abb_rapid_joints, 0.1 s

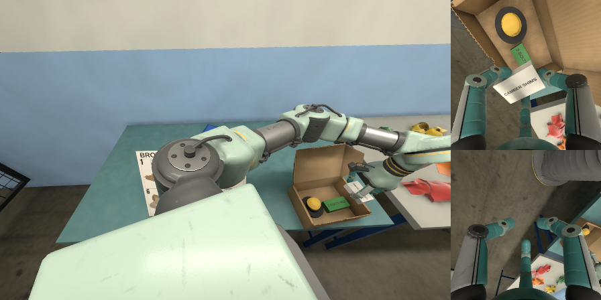R joints 121 64 -95 130 -107 122 135, 337 -293 389, 0 0 -100, 34 94 0, 44, tips 0 -30 147, 26 15 147, -26 15 147. L joints 79 20 -82 68 -143 115 92, 603 149 175, 0 9 -100, 12 99 9, 51, tips 0 31 145, 30 -18 146, -30 -18 146. Torso joints 454. Base. Head 69 48. Camera 55 72 688, 23 63 -74, 94 -35 0
T_ROB_R: MoveAbsJ [121.1,64.2,-95.2,130.1,-107.1,122.3,135.0], vmax, fine, tool0;
T_ROB_R: g_MoveTo 44.3;
T_ROB_R: Set_thumb [0.0,-30.3,147.1];
T_ROB_R: Set_index [26.0,15.1,146.8];
T_ROB_R: Set_middle [-26.1,15.1,146.6];
T_ROB_L: MoveAbsJ [79.4,20.1,-82.2,68.5,-142.7,114.9,92.3], vmax, fine, tool0;
T_ROB_L: g_MoveTo 51.3;
T_ROB_L: Set_thumb [0.0,30.7,145.5];
T_ROB_L: Set_index [29.9,-18.5,146.5];
T_ROB_L: Set_middle [-29.9,-18.5,146.0];
Set_torso [454.0];
Set_base [0.0,0.0,0.0];
Set_head [69.3,48.0];

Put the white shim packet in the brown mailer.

T_ROB_R: g_MoveTo 44.7;
T_ROB_R: Set_thumb [0.0,-31.1,146.9];
T_ROB_R: Set_index [26.1,14.8,147.1];
T_ROB_R: Set_middle [-26.2,14.8,146.8];
T_ROB_L: MoveAbsJ [74.1,18.4,-81.7,64.0,-143.9,108.6,93.3], vmax, fine, tool0;
T_ROB_L: g_MoveTo 36.6;
T_ROB_L: Set_thumb [0.0,18.8,141.5];
T_ROB_L: Set_index [4.1,-10.1,136.5];
T_ROB_L: Set_middle [-5.9,-9.8,137.0];
Set_base [-0.2,0.0,0.0];
